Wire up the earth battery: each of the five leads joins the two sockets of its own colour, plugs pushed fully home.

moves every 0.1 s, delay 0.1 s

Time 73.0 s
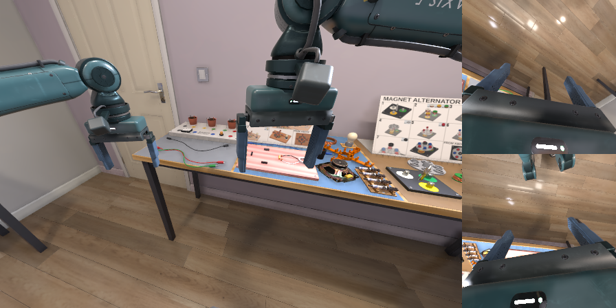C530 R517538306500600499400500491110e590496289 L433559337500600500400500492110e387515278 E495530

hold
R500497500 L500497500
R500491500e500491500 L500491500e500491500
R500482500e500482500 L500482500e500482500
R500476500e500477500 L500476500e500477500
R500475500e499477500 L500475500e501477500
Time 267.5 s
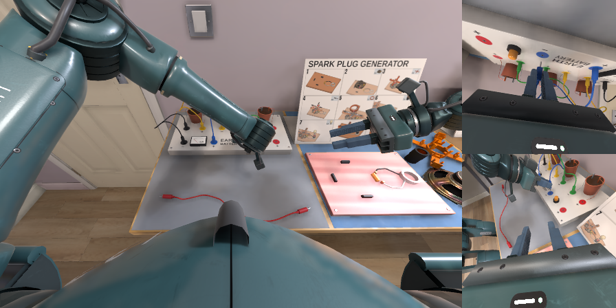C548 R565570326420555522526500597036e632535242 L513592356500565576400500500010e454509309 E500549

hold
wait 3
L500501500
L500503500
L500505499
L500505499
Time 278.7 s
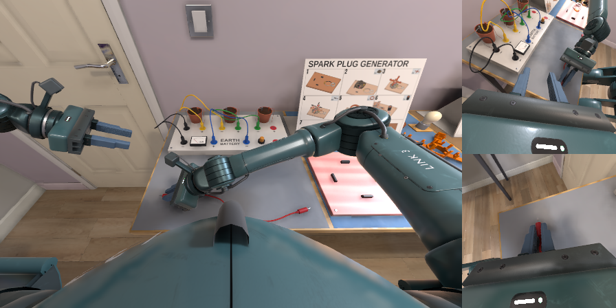C548 R450604303425566507508499600010e564549312 L431570326580556522526501404036e363536242 E500549

R521476517508491491500
R528475523510487488500
R532475527512486486500
R536477531513485486500
R538481531513485485500
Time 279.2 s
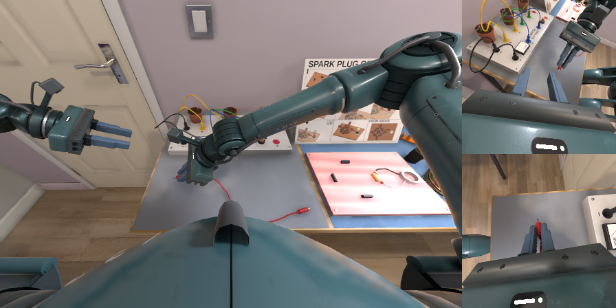C548 R463592314437577506488483598010e567519311 L431570326580556522526501404036e363536242 E500549

R539483531513484485500
R539485530513484485500
R539488531513484485500
R539490532514485485500
R539492531514485485500
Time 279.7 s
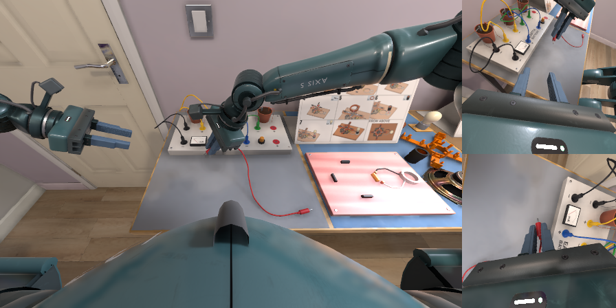C548 R484583331458590511454469583010e577511306 L431570326580556522526501404036e363536242 E500549

R539493531514484485500
R539495531513484485500e509491493
R540496532513485485500
R539498531514485485500
R539500530514485485500
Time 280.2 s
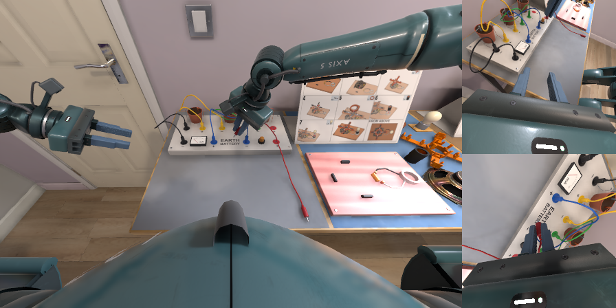C548 R506580347478594525424468557010e583507303 L431570326580556522526501404036e363536242 E500549

R538502529513485485500
R538504530513485486500
R538507529513485486500e510500495
R537511528513485485500
R533514525513486486500
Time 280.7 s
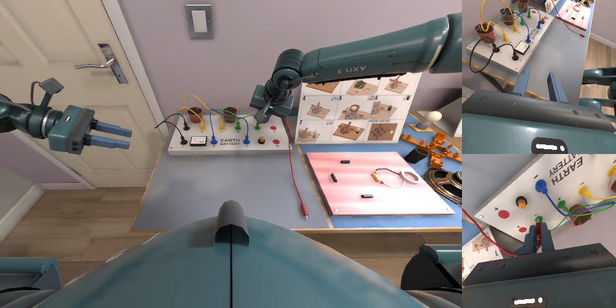C548 R527582364493590544405481525010e589507300 L431570326580556522526501404036e363536242 E500549

R530517522512487488500e515517498
R524517516509489490500e515521499
R517515511507493493500e511519500
R508509507504496496500e507514500
R503505503502498498500e505510500
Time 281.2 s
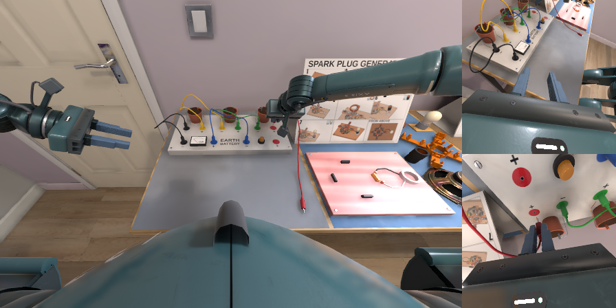C548 R541590374500580559400499501010e596515299 L431570326580556522526501404036e363536242 E500549

Re504505499
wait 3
R500500500
hold
hold
R500501501
R500502502
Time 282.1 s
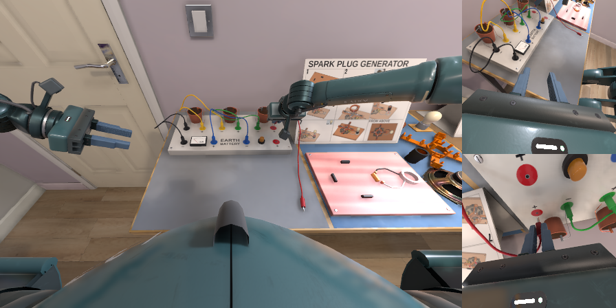C548 R542591375500579561400501500010e597518299 L431570326580556522526501404036e363536242 E500549

R500503502499500500500
R501504503
R501504503
R500505502
R500505501
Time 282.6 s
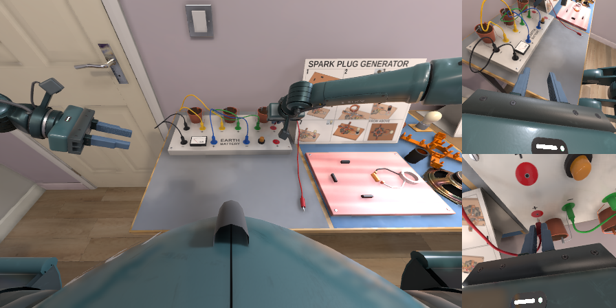C548 R542593376500580560400500500010e596519300 L431570326580556522526501404036e363536242 E500549

R500505501
R500505500
R500506500
R500506500
R500505500
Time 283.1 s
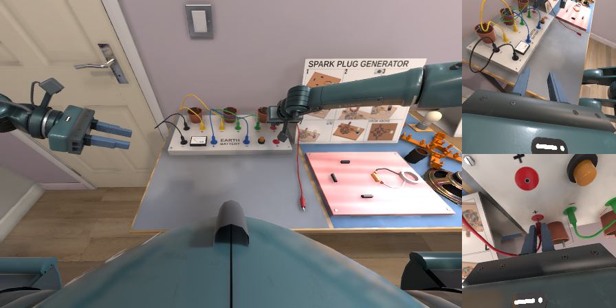C548 R542596376500580560400501500010e596520300 L431570326580556522526501404036e363536242 E500549

R500506500499500500500
R501508499
R501510499498500500500
R501511499
R501511498497500500500
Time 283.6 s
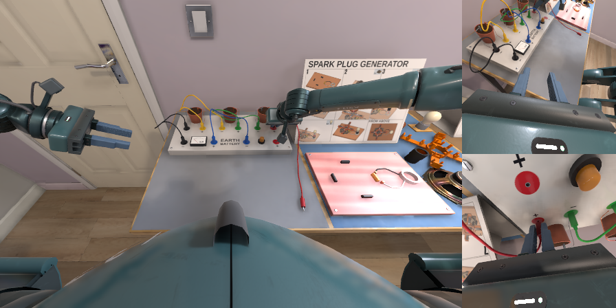C548 R542598377500580560400500500010e596521301 L431570326580556522526501404036e363536243 E500549

R502513498
R502515497496501500500
R502517497
R503519496495500499500
R503519496
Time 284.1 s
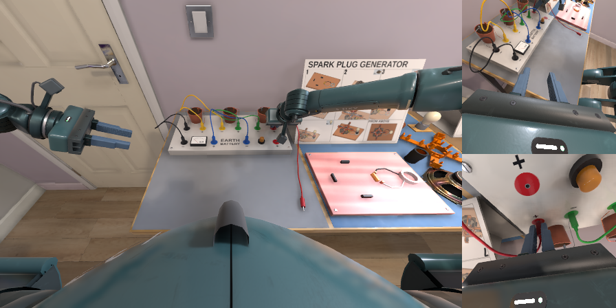C548 R542599377500580560400500500010e596522301 L431570326580556522526501404036e363536243 E500549

R503519495495500499500
R504522495494501499500
R500502501500500500500
hold
hold
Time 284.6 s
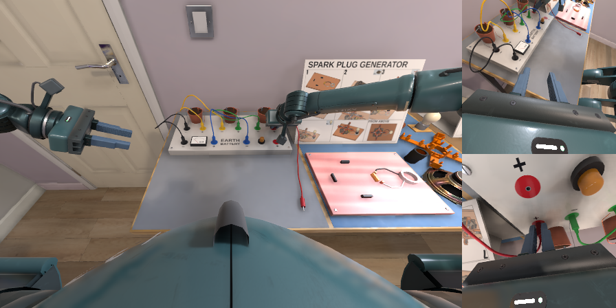C548 R542599377500580560400500499010e596522301 L431570326580556522526501404036e363536243 E500549

hold
R501502501
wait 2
R501501501
R501499502
hold
R500498502
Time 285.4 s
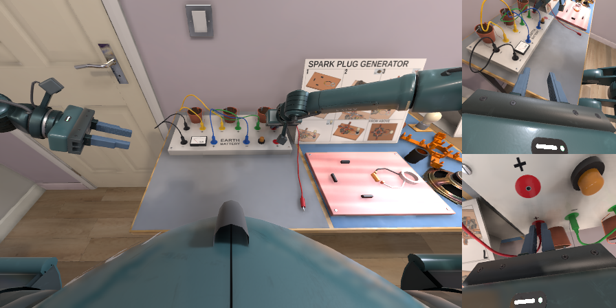C548 R542599376500580560400500499010e596522301 L431570326580556522526501404036e363536242 E500549

hold
hold
R500500500500500500500
hold
hold
hold
R500500500500500500526
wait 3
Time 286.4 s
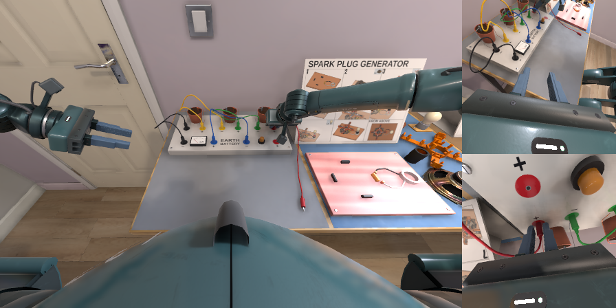C548 R542599376500581559400500499021e595522301 L431570326580556522526501404036e363536242 E500549

hold
hold
hold
R500497499
R500493497
R500486493
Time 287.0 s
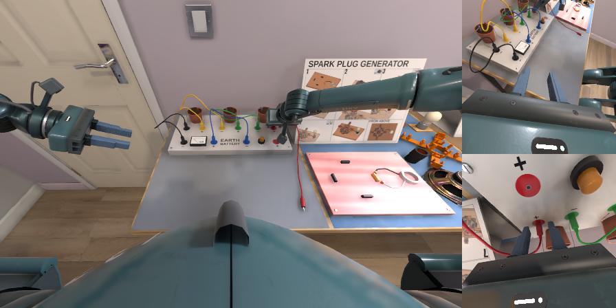C548 R542598376500581559400500499036e596522301 L431570326580556522526501404036e363536242 E500549

R501479488
R502471483497501500500
R501466478493501501500
R502465472487501502500
R503467466482502502500
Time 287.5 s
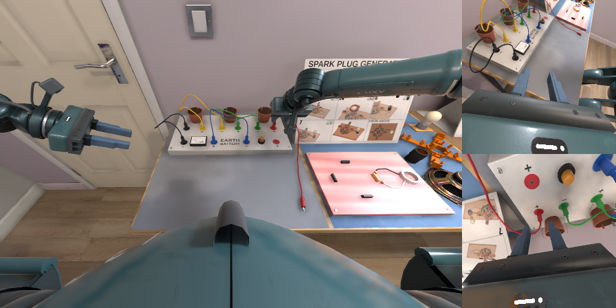C548 R543584367499584554400499500036e600515296 L431570326580556522526501404036e363536242 E500549

R504473460479502502500
R504480455476502502500
R505487451475502502500e506493491
R506492449475503502500e506494491
R506498448474503502500
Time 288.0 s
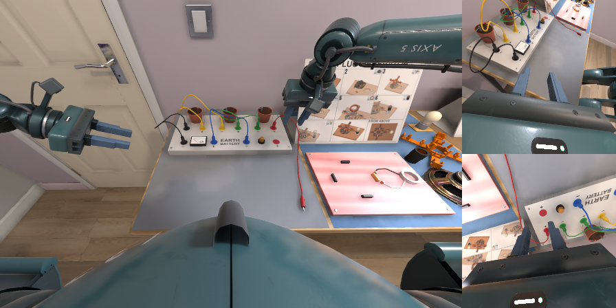C548 R545572344497599516400496505036e605508289 L431570326580556522526501404036e363536242 E500549

R506502448474503502500
R506508449474503502500
R505513450474502502500e508512498
R505518453474502502500e506513500
R505524457475503502500e505516502
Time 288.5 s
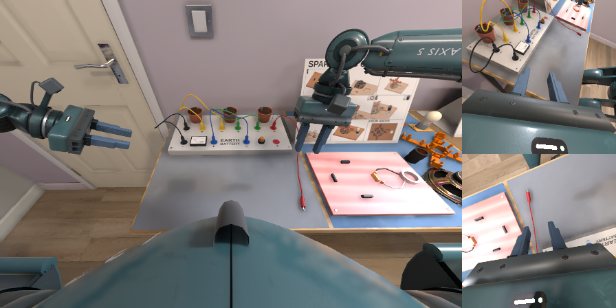C548 R548575317493595470401496511036e609511286 L431570326580556522526501404036e363536242 E500549

R504531463475503502500
R503535469475503502500
R503537477477502502500
R502537483480502502500
R501531490485502502500e490520513
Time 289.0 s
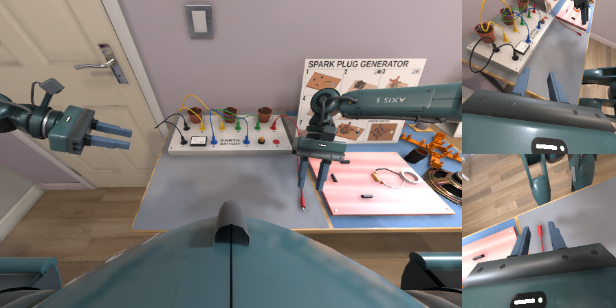C548 R550592300487572432402499518036e610523289 L431570326580556522526501404036e363536242 E500549

R501523494489501501500e490515511
R500513497494500500500
R500507499
hold
hold
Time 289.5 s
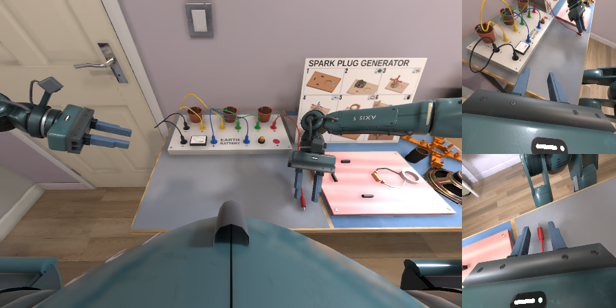C548 R550601297485562423402500519036e606530294 L431570326580556522526501404036e363536242 E500549

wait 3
R500501500500500500488
R501503500
R501504500
R501505500
R500505500
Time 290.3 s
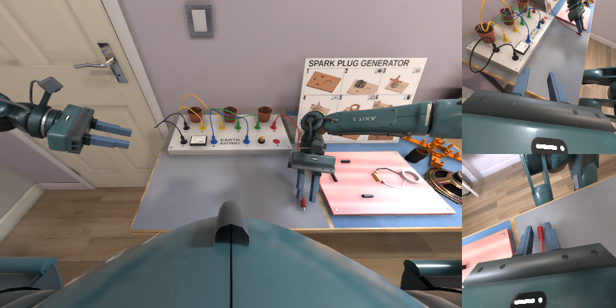C548 R550602297485562423402500519024e606531294 L431570326580556522526501404036e363536242 E500549

R500505500
R500505501
R500506501
R500506500
R500505499
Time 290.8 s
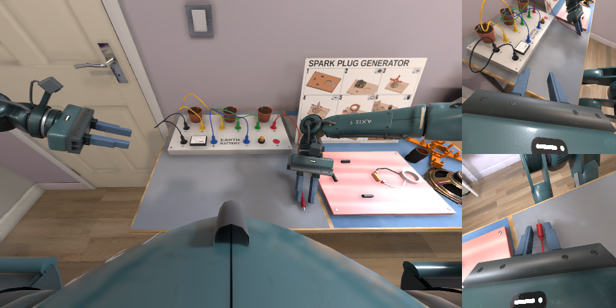C548 R550605297485562423402500519024e605532295 L431570326580556522526501404036e363536242 E500549

R500505500
R500500500
hold
hold
hold
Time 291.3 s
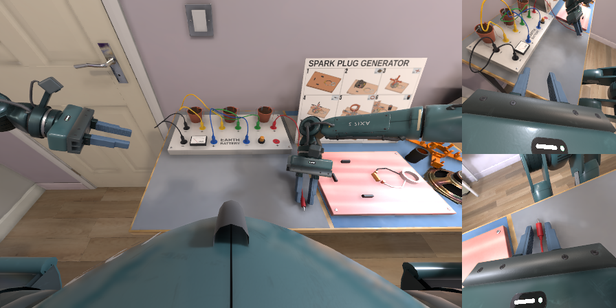C548 R550606297485562423402500519024e605533295 L431570326580556522526501404036e363536242 E500549

hold
hold
R500500500500500500476
hold
hold
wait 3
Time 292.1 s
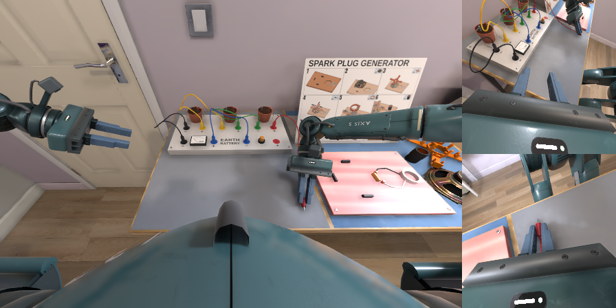C548 R550606297485562423402500519010e605533295 L431570326580556522526501404036e363536242 E500549

hold
R500499500
R500497500
R499492503503499500500
R498487506506498500500
R498481512511497501500
R497475519517496501500
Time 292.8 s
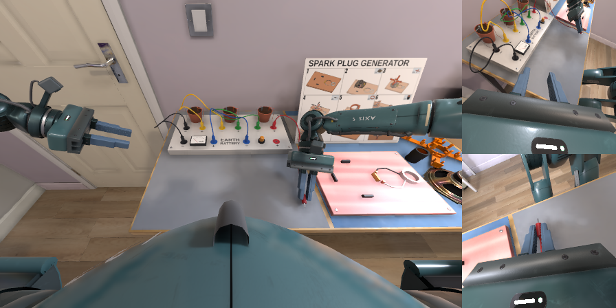C548 R550602299487567427401499517010e606531294 L431570326580556522526501404036e363536242 E500549

R495473527522495501500
R494474533526495501500e502473492
R494478536528494501500
R494481537528494501500
R493485538528494502500
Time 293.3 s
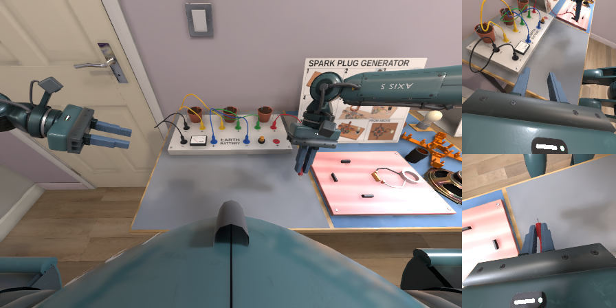C548 R547588315491592462400492504010e608518290 L431570326580556522526501404036e363536242 E500549

R493488539529494502500
R494491539529493501500
R494494538528494501500e502494495
R494498538529494501500e502497496
R494503537529494501500e504502497
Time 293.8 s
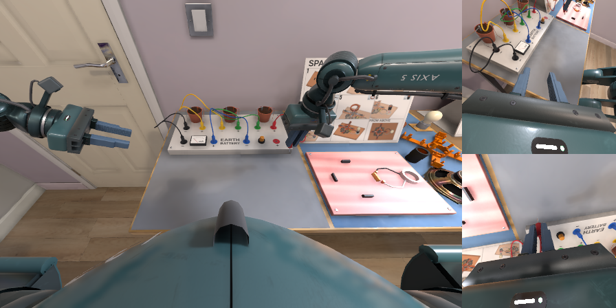C548 R544583334490599508401491490010e609514287 L431570326580556522526501404036e363536242 E500549

R495508535527494501500
R496512531525494501500
R496514524521495501500
R497514516516497501500
R499510509510498501500
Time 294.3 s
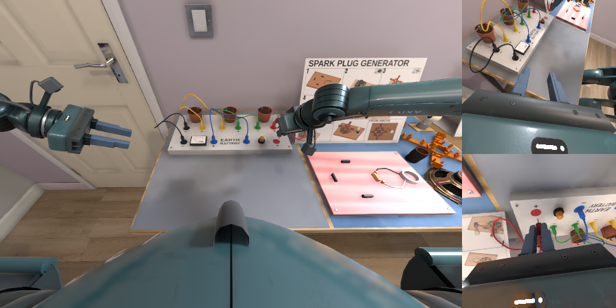C548 R541589353485583554403499475010e611518287 L431570326580556522526501404036e363536242 E500549

R500506504505499500500
R500503502
R500502500500500500500
hold
hold
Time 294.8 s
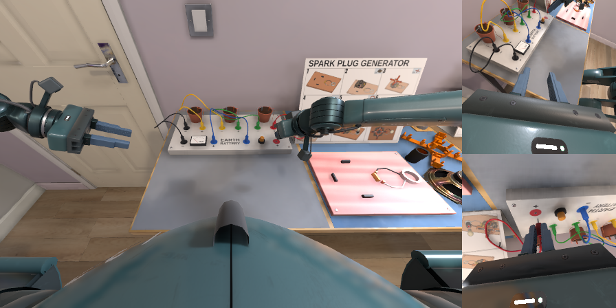C548 R541591355484579560403500474010e612522287 L431570326580556522526501404036e363536242 E500549

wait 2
R501502501
R501503502501500501500
R501504502
R501504502501500501500
R501505501501500501500
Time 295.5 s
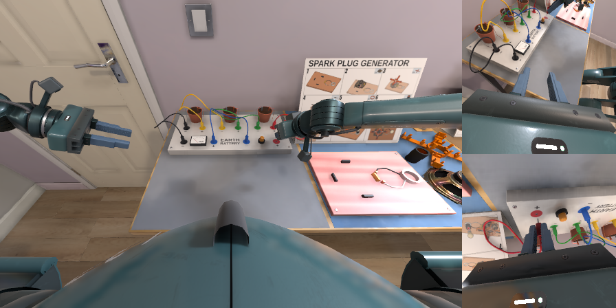C548 R541592355483578560403499474010e612523287 L431570326580556522526501404036e363536242 E500549

R501506501
R500506500
R500505500
R500505500
R500506500
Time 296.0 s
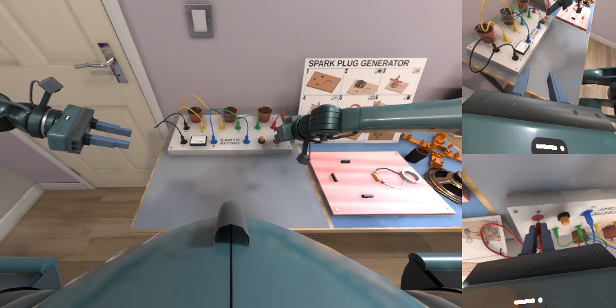C548 R542595355483577561403499474010e612525287 L431570326580556522526501404036e363536242 E500549

R500506500
R500507499
R501508499
R501509499498500499500
R502510498497500499500
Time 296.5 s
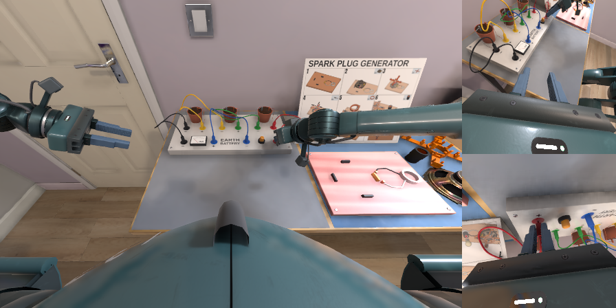C548 R541597356482577562403499474010e612526288 L431570326580556522526501404036e363536242 E500549

R502512498
R503513497496501499500
R503515497
R503517496495501498500
R504518496
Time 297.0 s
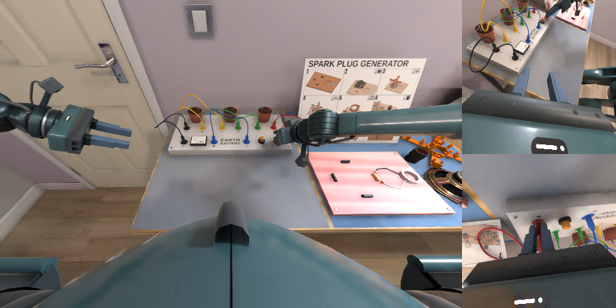C548 R542598356482577561404499474010e612527288 L431570326580556522526501404036e363536243 E500549

R504518496494500499500
R505520495
R505522495494501498500
R501501501499500500500
hold
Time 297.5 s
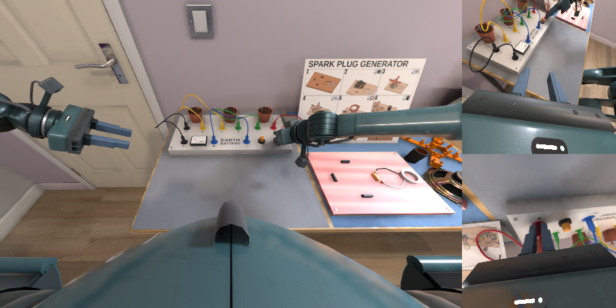C548 R542599356482577561404499473010e612527289 L431570326580556522526501404036e363536243 E500549

hold
hold
hold
hold
R501500501
R501498501
